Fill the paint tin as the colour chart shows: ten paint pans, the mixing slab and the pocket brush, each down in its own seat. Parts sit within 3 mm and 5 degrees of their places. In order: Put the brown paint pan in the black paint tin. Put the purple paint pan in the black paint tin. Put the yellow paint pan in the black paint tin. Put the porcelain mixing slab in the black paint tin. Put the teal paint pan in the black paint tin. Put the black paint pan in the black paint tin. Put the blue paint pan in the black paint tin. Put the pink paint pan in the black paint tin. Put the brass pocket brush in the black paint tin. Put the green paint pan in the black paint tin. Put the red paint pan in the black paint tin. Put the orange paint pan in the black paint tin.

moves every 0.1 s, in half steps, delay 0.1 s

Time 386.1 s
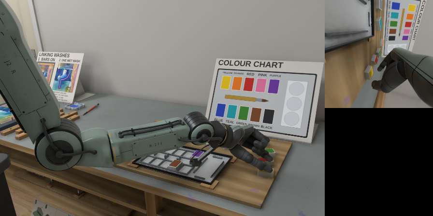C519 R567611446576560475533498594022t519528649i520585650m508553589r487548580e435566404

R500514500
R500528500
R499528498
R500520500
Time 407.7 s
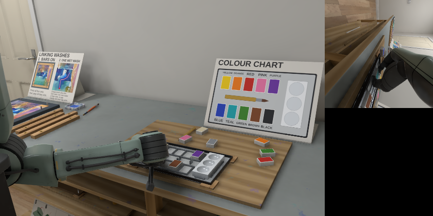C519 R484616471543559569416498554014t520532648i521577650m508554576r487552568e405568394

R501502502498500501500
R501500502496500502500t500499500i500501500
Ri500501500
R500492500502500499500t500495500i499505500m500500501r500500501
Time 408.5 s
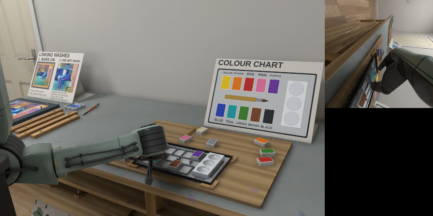C519 R483610472543561566417498556034t519520649i519592650m508553583r487550574e404568393

R479474525486518512500t500489500i500510500m500499506r500498505
R474484528482522514500t500493500r500499504
R471492531482524517500t500497500
R470494534483526518500m500500501
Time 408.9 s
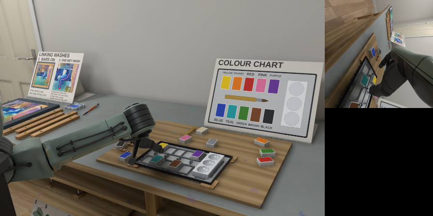C519 R478607478546574550428498569048t520510649i519602650m508552589r487548579e401568390

R470496534484526520500
R470496532484526522500
R472496533484526522500
R472496533485526524500
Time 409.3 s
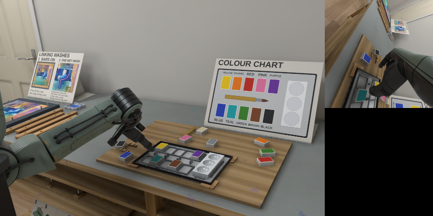C519 R472607483542585532441498581048t519510649i519602650m508552589r487549580e403568389

R472496533486526525500
R474498532488526524500
R474498532490526524500
R473498530491526525500
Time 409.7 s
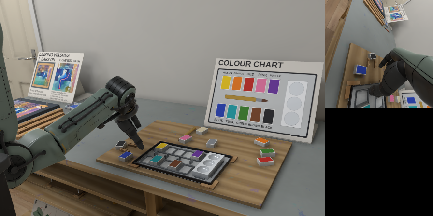C519 R465607490531594515460499591048t519510649i519602650m508552589r487549580e408569392

R474496532492526527500
R474498532494526528500
R476498531494526528500
R477500528496526527500
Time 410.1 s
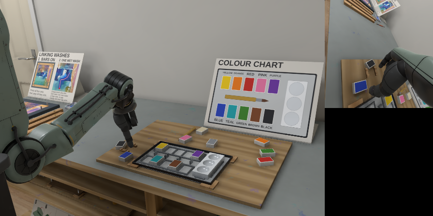C519 R458607497511599503482499598048t519510649i519602650m508552589r487549580e413569398

R477498528498526526500
R476500527499526528500
R476500527501524527500
R476506524502524524500
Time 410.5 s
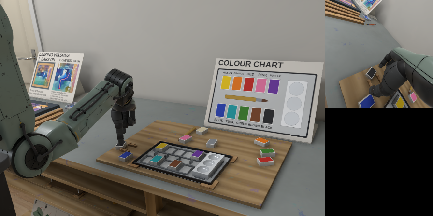C519 R453606502493600502500498600048t519510649i519602650m508552589r487549580e415568401

R480512522502522524500
R484518517503518519500
R490522512502512512500
R494514506
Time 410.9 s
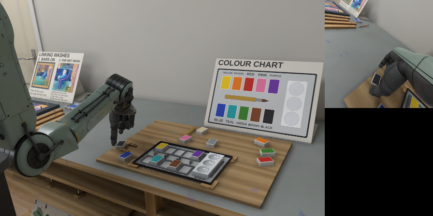C519 R448610507477597505516499599048t519510649i519602650m508552589r487549580e416568402

R498504501503502501500
hold
R499500498500500500500
hold
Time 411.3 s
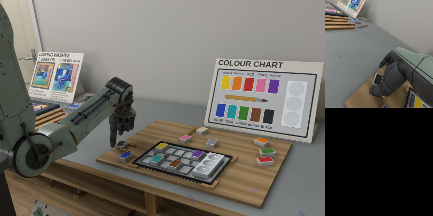C519 R447611507476597506517498599048t519510649i519602650m508552589r487549580e415568401

R501502502t500502500i500499500
R501514502t500506500i500495500
R503524501t500509500i500492500
R502526499500502500500t500511500i500490500
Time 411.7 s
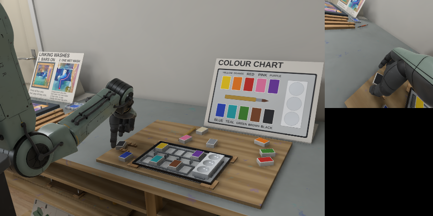C519 R448614508476597505517499599040t520515649i519597650m508552589r487549580e415568401

R500518500t500511500i500490500
R500510500t500510500i500489500
Rt500509500i501489500
R500500500t500507500i500494500
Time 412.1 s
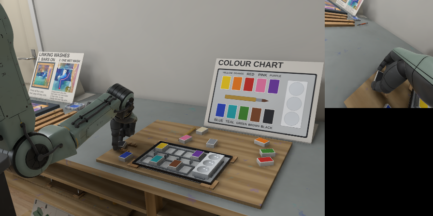C519 R448616508476597506518498598024t519526649i520586650m508552589r487549580e415568401

Rt500501499i500496499
Rt501504498i501493498m500500497r500500497
Rt501508498i502489497m500499496r500500496
R500498500t501510498i501491498m500500496
R500488500t501511498i501491498m500500496r500500497
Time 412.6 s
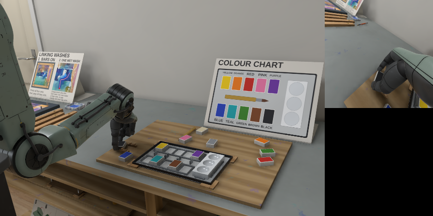C519 R448616508476597506518498598024t519525648i520584650m508552587r487549577e415568401

R502476499m500500496r500500497
R508466494m500500496r500500497
R517462484500502500500m500500496r500501497
R533468473500506500500
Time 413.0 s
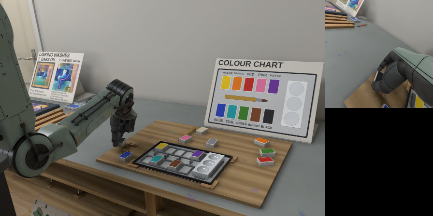C519 R449610507477597506518498598023t520526648i520584650m508552581r487549573e415568401

R549480460500510500500m500500496r500501497
R560490447498512501500
R568496441498514501500m500501498r500501497
R573500441500514500500
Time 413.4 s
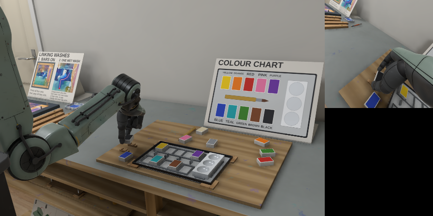C519 R460606497477597508526498597023t520526648i520584650m508552577r487550569e414569398

R575502440499512498500
R572502439497512499500
R572500439497514499500
R572500439499514498500
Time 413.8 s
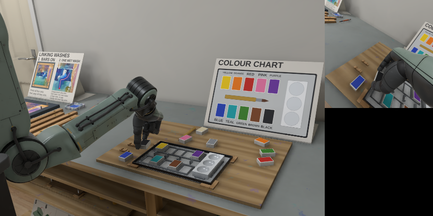C519 R476606484478597510535498593024t520526648i520584650m508553576r487551568e415569398

R574502438499514498500
R574502438497514499500
R573500441498514501500
R567504444497512499500
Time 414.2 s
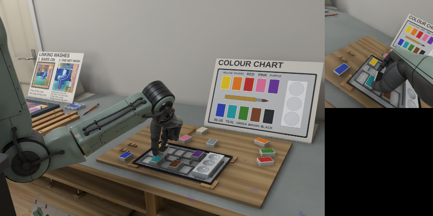C519 R490607472479597513544498590024t520526648i520584650m508553576r487551568e417568398

R561510449497512499500
R549516460499510498500
R533520473499506498500
R518514486
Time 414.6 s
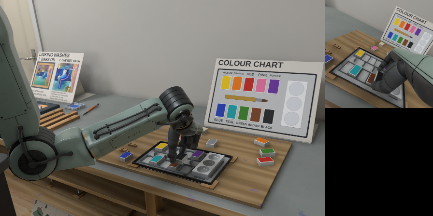C519 R504609460480597515552498585024t520526648i520584650m508553576r487551568e423568399

hold
hold
hold
R499512503499502498500
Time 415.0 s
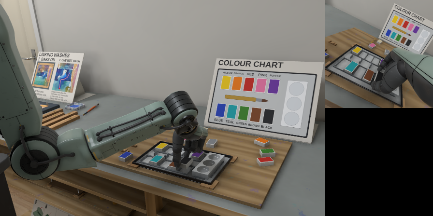C519 R506611459480597514553498585024t520526648i520584650m508553576r487551568e424568399

R500522504
R499522503498502501500
R500516500
R500510500
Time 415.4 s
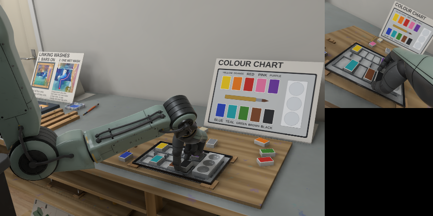C519 R506614460480597514554499584024t520526648i520584650m508553576r487551568e423568399

R500506500
R500504500
hold
hold
